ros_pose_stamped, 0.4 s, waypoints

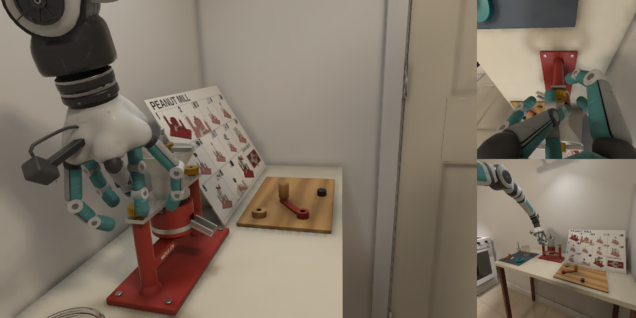R 733 -151 151, -11 -24 -96, 25 -95 20, 40, tips 0 26 130, 35 -11 147, 27 38 147, -8 -9 146, -45 -14 147. Base. Camera 624 273 320, -7 -96 -27, -99 9 -6
pose: {position: {x: 0.7326, y: -0.1510, z: 0.1509}, orientation: {x: 0.984, y: 0.119, z: -0.072, w: 0.112}}
gripper: {position: 0.0402}
thumb: {thumb_x: 0.0000, thumb_y: 0.0259, thumb_z: 0.1298}
index: {index_x: 0.0349, index_y: -0.0112, index_z: 0.1466}
middle: {middle_x: 0.0272, middle_y: 0.0380, middle_z: 0.1466}
ring: {ring_x: -0.0078, ring_y: -0.0087, ring_z: 0.1456}
little: {little_x: -0.0448, little_y: -0.0143, little_z: 0.1467}
base: {forward: 0.0000, left: 0.0000, turn_left: 0.000}

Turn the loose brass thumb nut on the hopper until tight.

pose: {position: {x: 0.7268, y: -0.1624, z: 0.1507}, orientation: {x: 0.983, y: 0.123, z: -0.070, w: 0.115}}
gripper: {position: 0.0448}
thumb: {thumb_x: 0.0000, thumb_y: 0.0263, thumb_z: 0.1293}
index: {index_x: 0.0348, index_y: -0.0110, index_z: 0.1467}
middle: {middle_x: 0.0281, middle_y: 0.0386, middle_z: 0.1474}
ring: {ring_x: -0.0115, ring_y: 0.0213, ring_z: 0.1558}
little: {little_x: -0.0449, little_y: -0.0143, little_z: 0.1466}
base: {forward: -0.0001, left: -0.0005, turn_left: -0.003}
